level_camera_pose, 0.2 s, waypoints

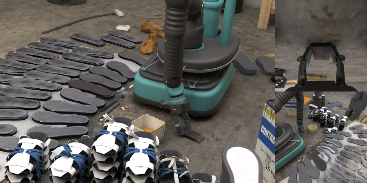R 269 1025 1717, 29 93 -21, 58 0 82, 54. Camera 1044, 3 44 90, 100 -6 0
R567756679529593479558500582054

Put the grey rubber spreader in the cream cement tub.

R567752679529593479558500581044
